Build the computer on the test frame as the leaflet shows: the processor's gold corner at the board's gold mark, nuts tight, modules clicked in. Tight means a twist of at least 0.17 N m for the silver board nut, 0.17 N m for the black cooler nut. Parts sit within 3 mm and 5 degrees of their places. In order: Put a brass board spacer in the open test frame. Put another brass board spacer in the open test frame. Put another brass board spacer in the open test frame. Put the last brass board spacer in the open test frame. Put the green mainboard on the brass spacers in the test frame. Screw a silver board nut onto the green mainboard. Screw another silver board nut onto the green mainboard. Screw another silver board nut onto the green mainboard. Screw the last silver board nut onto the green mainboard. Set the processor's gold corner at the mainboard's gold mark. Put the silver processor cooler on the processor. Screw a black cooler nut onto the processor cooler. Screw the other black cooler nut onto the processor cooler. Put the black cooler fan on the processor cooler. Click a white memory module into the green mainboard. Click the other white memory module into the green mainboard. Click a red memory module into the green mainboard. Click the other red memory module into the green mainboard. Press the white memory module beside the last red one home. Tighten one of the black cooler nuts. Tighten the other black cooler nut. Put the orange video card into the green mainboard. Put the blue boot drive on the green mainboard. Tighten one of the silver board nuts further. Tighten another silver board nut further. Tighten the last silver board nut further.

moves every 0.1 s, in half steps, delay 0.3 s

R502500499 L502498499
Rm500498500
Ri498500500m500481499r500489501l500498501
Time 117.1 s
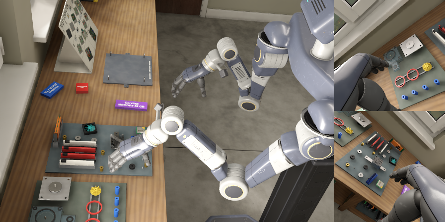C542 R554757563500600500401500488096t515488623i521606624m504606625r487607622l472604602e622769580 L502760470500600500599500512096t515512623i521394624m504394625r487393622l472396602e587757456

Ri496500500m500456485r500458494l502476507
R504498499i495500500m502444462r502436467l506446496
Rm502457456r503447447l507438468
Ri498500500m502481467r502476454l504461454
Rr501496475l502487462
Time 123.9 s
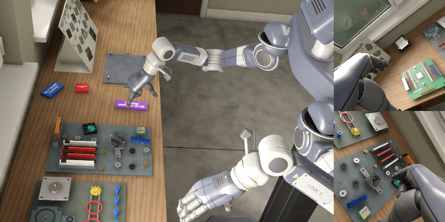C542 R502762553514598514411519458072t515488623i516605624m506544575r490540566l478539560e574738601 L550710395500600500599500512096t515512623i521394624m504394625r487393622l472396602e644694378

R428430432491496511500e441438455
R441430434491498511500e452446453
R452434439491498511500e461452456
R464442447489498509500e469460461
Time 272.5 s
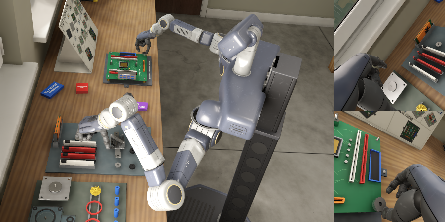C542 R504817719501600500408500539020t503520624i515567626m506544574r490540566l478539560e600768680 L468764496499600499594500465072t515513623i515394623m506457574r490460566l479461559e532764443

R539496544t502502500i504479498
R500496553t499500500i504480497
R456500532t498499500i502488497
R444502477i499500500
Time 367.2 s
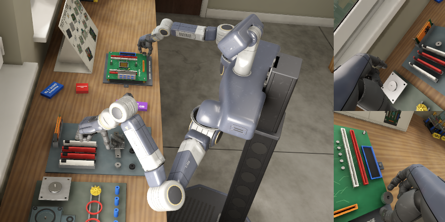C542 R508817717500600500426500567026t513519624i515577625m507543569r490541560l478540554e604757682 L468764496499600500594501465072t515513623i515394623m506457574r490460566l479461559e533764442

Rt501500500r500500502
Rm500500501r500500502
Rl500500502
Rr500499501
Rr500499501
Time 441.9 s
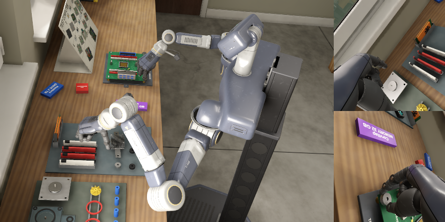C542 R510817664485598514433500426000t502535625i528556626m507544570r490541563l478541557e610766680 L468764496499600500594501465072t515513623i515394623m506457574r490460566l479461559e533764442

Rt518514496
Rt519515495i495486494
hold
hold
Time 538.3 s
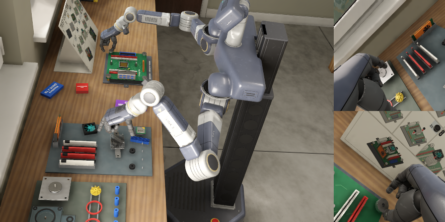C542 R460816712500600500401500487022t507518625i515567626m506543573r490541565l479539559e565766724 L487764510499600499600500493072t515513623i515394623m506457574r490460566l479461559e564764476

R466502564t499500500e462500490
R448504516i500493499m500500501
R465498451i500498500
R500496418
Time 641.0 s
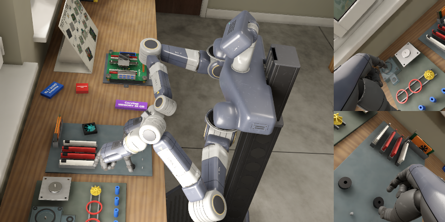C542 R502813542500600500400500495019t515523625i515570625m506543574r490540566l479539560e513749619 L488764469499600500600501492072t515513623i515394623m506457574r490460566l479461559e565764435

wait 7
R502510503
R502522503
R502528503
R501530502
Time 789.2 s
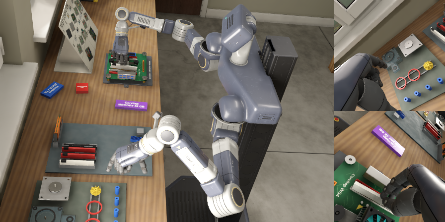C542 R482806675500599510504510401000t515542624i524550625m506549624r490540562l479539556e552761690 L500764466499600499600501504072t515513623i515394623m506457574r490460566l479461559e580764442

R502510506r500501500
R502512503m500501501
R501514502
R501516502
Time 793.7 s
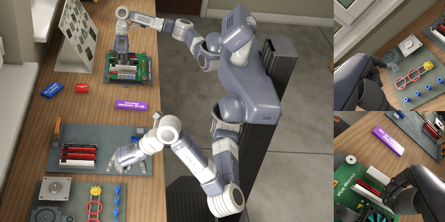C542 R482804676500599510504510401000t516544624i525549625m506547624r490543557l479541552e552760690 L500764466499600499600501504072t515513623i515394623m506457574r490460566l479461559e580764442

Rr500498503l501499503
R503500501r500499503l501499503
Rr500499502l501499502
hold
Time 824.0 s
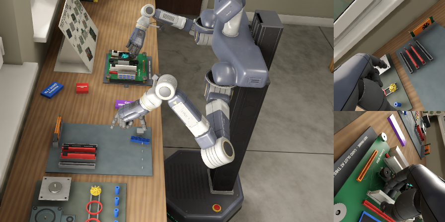C542 R492810703464593499500499400013t515533624i524561626m506561625r490540566l479539559e579784739 L498764516500600499600501505072t515513623i515394623m506457574r490460566l479461559e578764493

R482480502482494476500m500501500
R471492503482494476500
R463498503482494476500
R465500502483494475500
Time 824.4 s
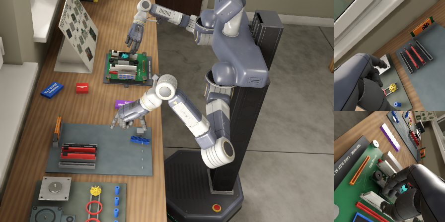C542 R491805704476596488503488401012t515533624i524561626m507560625r490540566l479539559e571779741 L498764516499600499600501505072t515513623i515394623m506457574r490460566l479461559e578764493

R468500502484494477500m499502501
R472500502484494480500
R484500501489498488500
R496500501498500497500m500499500
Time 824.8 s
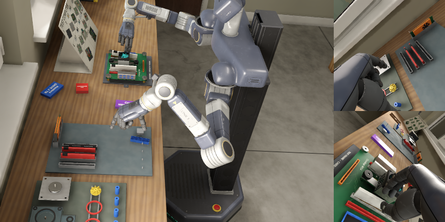C542 R483805704495596474504474404014t515533624i524561626m506562625r490540566l479539559e555775739 L498764516500600499600500505072t515513623i515394623m506457574r490460566l479461559e578764493

R503498501m501499500
hold
Rm500499500
hold
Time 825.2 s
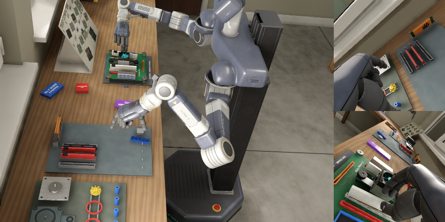C542 R481805704501595469504469405013t515533624i524561626m506562626r490540566l479539559e550774737 L498764516499600499600501505072t515513623i515394623m506457574r490460566l479461559e578764493

hold
R503500501
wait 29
Rt500502500i500497500m500497500
Rt500505500i500494500m500494500
hold
Rt500504500i500494500m500494500
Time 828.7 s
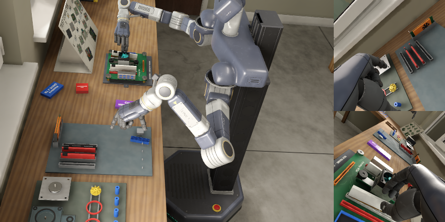C542 R481805704501595470503470405012t515533624i524560626m506561626r490540566l479539559e550775737 L498764516500600499600501505072t515513623i515394623m506457574r490460566l479461559e578764493

Rt500504500i500494500m500494500
Rt500504500
Rt500504500
R502502499t500502499i499497499m500498499
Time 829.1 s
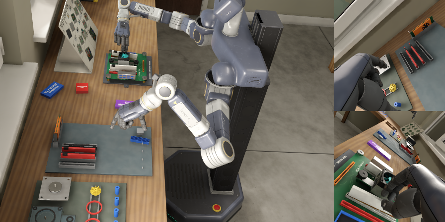C542 R481805704501595470503470405000t515538624i524553626m506553626r490540566l479539559e550775737 L498764516500600499600501505072t515513623i515394623m506457574r490460566l479461559e578764493

R503506498t500508497i499496498m500496497r500500499l500500499e498498501
R503508498t501513495i498493497m500493496r500500497l500500497e501498502
R502506499t501511496i498495497m500495497l501500497
R502508499t502513495i498492497m499492497r500500497
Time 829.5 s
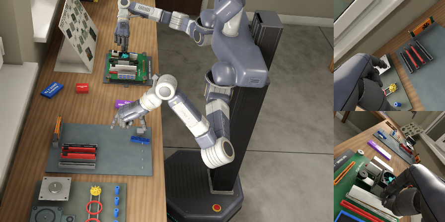C542 R481806703501595470504469405000t515541624i524550626m506550625r490540566l479539559e551775737 L498764516500600499600501505072t515513623i515394623m506457574r490460566l479461559e578764493

R503512501t502514495i498491497r500500497l501501498
R501516502t501508498i499494499m499494498l500500498
R501518502t501505498m500495497r500501498l500501498
R501522502t501505498m500494497
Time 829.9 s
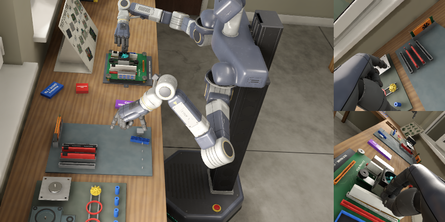C542 R481806703501595469504469405000t515543623i524549625m506551626r490540562l479539556e551775737 L498764516499600499600501505072t515513623i515394623m506457574r490460566l479461559e578764493

R502526503t502506498i498495498m500493496
R502528503t501507498i498494498m499492496
R504530502t502508498i497494498m499491496r499501499
R504534502t502509497i497493498
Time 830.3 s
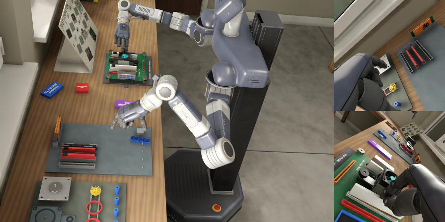C542 R481807703500595469504469405000t515545623i524548625m507552626r490541560l479540554e551776737 L498764516499600499600501505072t515513623i515394623m506457574r490460566l479461559e578764493

R503538501t502509496i497493497m499489495r500501498l500500499
Rt503510496i497491497
Rt503511495m499488494
Rt503513495i497491496r500501499l500501499
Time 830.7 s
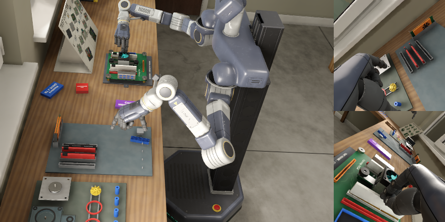C542 R481808703499595468504468405000t513546623i524549625m506553627r490542560l479541554e551776737 L498764516499600500600501505072t515513623i515394623m506457574r490460566l479461559e578764493

Rt504514494i497491496m499487493r499501499
hold
Rt505516493i497492496m500486493r500500498l500500499
hold
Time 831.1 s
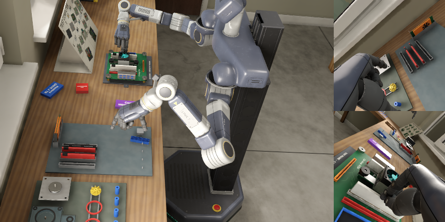C542 R481808703499595468504468405000t513546622i523546624m505553626r490543558l478541553e551776737 L498764516499600500600501505072t515513623i515394623m506457574r490460566l479461559e578764493

hold
Rr500501499l500500499
R504532502
hold
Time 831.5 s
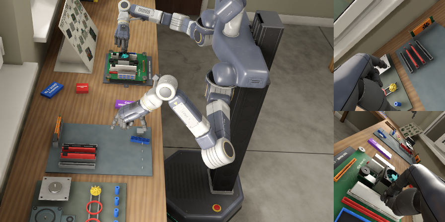C542 R481808703500595468504468405000t513546622i523545624m508553627r490542556l478541552e550776737 L498764516499600500600501505072t515513623i515394623m506457574r490460566l479461559e578764493

hold
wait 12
R504518502
R504508502
R503504505
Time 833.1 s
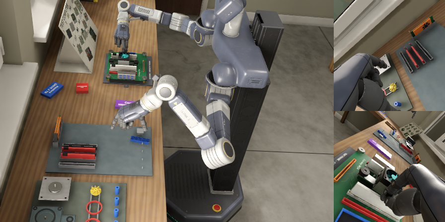C542 R481808703501595468503468405000t513546622i523545624m508553627r490543556l478541551e550776737 L498764516499600500600501505072t515513623i515394623m506457574r490460566l479461559e578764493

R504504507
hold
hold
hold
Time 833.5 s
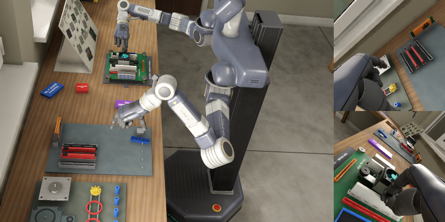C542 R481808704501595469503469405000t513546622i522545624m509553627r490543556l478541551e550776737 L498764516500600499600500505072t515513623i515394623m506457574r490460566l479461559e578764493

hold
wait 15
R504498502
R504492502
R504484502e498486504
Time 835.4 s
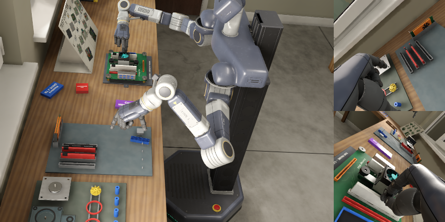C542 R481808704500595469504469405000t513546622i522545624m509553627r490543556l478541551e550776737 L498764516500600499600501505072t515513623i515394623m506457574r490460566l479461559e578764493

R503480501t504511495i499497498m497490494
R502486499t504512495m497489494
Rt504514494i499496498m497488493r500499501
Rt504515494i498494498r499500500
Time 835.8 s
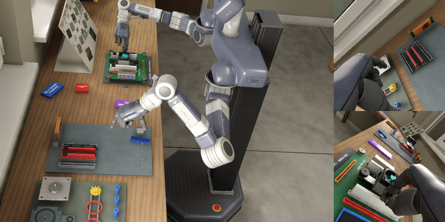C542 R481805704501595470503470405000t513546622i522545624m508553627r490543556l478541551e551774738 L498764516499600499600501505072t515513623i515394623m506457574r490460566l479461559e578763493

hold
Ri498494497
Rt503505498i499499499m498492496r500501498l500501499
Rt502498500i501503501m498496498
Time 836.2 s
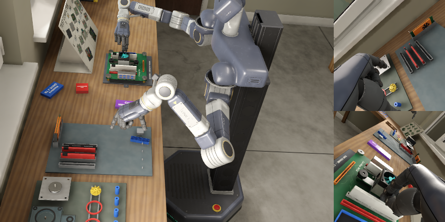C542 R481805704501595470503470405000t513547622i523546624m508553627r490543556l478541551e550774738 L498764516500600499600501505072t515513623i515394623m506457574r490460566l479461559e578764493

Rt502496501i502505502m498498499r500499502l501499502
Rt503498500r500498505l501498504
Rt503499500i502503501m499497499r500498505l501498504
Rm500497498
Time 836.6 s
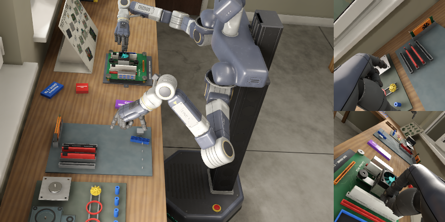C542 R481805704501595470503470405000t513544623i523546624m506553627r490543555l478542550e550774738 L498764516500600499600501505072t515513623i515394623m506457574r490460566l479461559e578764493

Rl501500501
Rt501501500i499500500
hold
hold
hold
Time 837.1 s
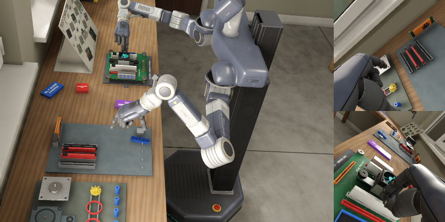C542 R481805704501595470503470405000t514543623i524550626m506552626r490542560l479540555e550774738 L498764516500600499600501505072t515513623i515394623m506457574r490460566l479461559e578764493

Ri500499499
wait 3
Rt501501500i499499500
Rm500497499
Ri499498500
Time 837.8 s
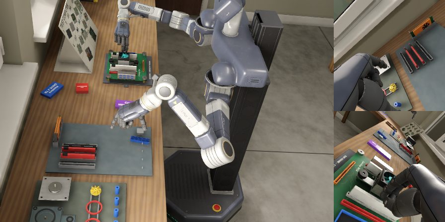C542 R481805704501595470503470405000t514543623i525550625m506552626r490542560l479540555e550774738 L498764516500600499600501505072t515513623i515394623m506457574r490460566l479461559e578764493

hold
R501484494t501500500i500499500m500499499r500500501l500500501
R498460487502502499500t500495500i501505500m500504499r500500502l500500502
R493454464504502499500t500490501i501509501m500509500r500500503
R485470431507504500500t500489501i501511501m500510500l500500502e483488497
R478488409507506500500t501493501i500511500m500507500r500500502l500500502e476490492
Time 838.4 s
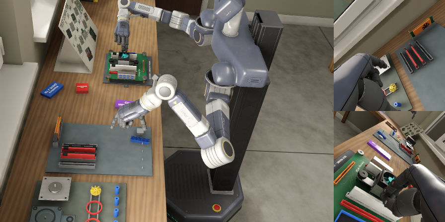C542 R481802703501595470503470405000t514543623i525550626m506552626r490542561l478540555e550772738 L498764516500600499600501505072t515513623i515394623m506457574r490460566l479461559e578764493

R475496401507506500500i499508499r500500502
R475498401507506500500i499504499l500500502
R476498403506506501500l501500501e459496479
R476498403506506501500r500499501e456486477
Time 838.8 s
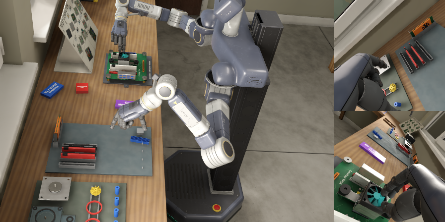C542 R477797688501597475500475403013t515532624i525559626m506562626r490542564l478540558e545770736 L498764516500600499600501505072t515513623i515394623m506457574r490460566l479461559e578764493

R476498403508506502500l501499501
R476498403508506502500
R474500404507506500500r500499501e447484461
R478506414506506501500e453484462
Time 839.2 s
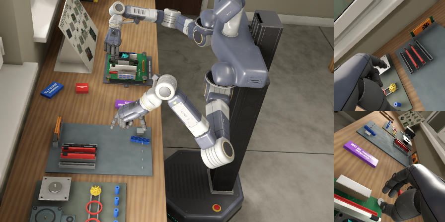C542 R471797666500598481495481402015t515532624i524562626m506562625r490541565l479540559e535768730 L498764516499600499600501505072t515513623i515394623m506457574r490460566l479461559e578764493

R483516432506504501500
R491516458504504502500
R498508482
hold
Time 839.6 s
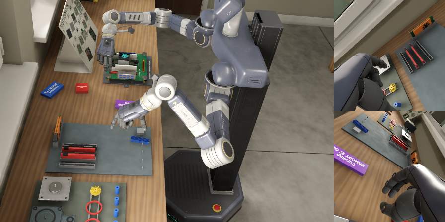C542 R465798646499599486491486401015t515532624i524562626m506562625r490540566l479539560e524765722 L498764516500600499600500505072t515513623i515394623m506457574r490460566l479461559e578764493

hold
hold
hold
hold
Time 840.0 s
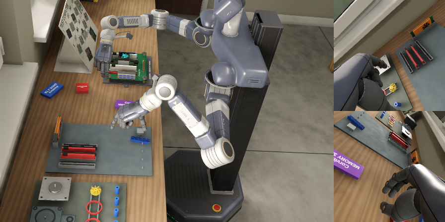C542 R464800641499599488490488401015t515532624i524562626m506562625r490540566l479539560e524766721 L498764516499600499600501505072t515513623i515394623m506457574r490460566l479461559e578764493

hold
B500504502
B501515506
B501529511
B502541516
R502498489 B502550521
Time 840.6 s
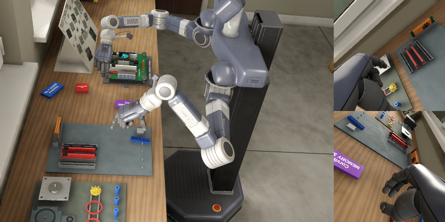C542 R464800640499599487490487401015t515532624i524562626m506562625r490540566l479539560e523766718 L498764515500600499600501505072t515513623i515394623m506457574r490460566l479461559e579764490

B502556523
B502558523
B502555522
B502548520
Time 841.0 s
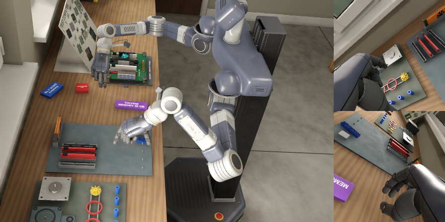C542 R463800613499599487496487401015t515532624i524562626m506562625r490540566l479539560e517766691 L504764489500600499599500511072t515513623i515394623m506457574r490460566l479461559e587764467

B501538516
B501526511
B501513505
hold
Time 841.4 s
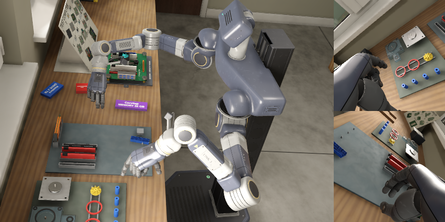C542 R465800580500599488502488401015t515532624i524562626m506562625r490540566l479539560e514766664 L514765459499600500598501517072t515513623i515394623m506457574r490460566l479461559e597764445

hold
hold
hold
hold
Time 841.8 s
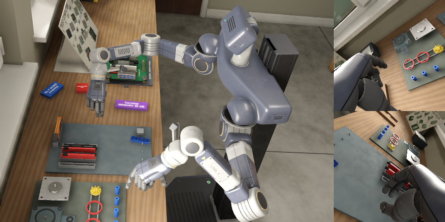C542 R465800574500599488504488401015t515532624i524562626m506562625r490540566l479539560e514766661 L516764454500600499598501519072t515513623i515394623m506457574r490460566l479461559e598763442

hold
hold
hold
hold
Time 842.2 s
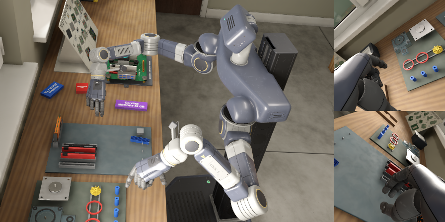C542 R465800573500599488504488401015t515532624i524562626m506562625r490540566l479539560e513766660 L516764454500600499598501519072t515513623i515394623m506457574r490460566l479461559e599764442

hold
hold
hold
hold
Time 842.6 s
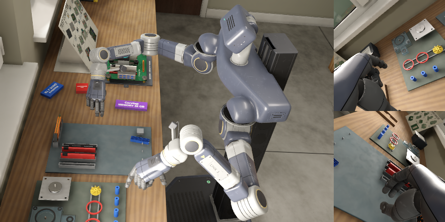C542 R465800574500599488504488401015t515532624i524562626m506562625r490540566l479539560e513766660 L516764454500600499598501519072t515513623i515394623m506457574r490460566l479461559e599764442

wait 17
R496488483
R487478463
R475482442
R470494426
R468500420e463484424
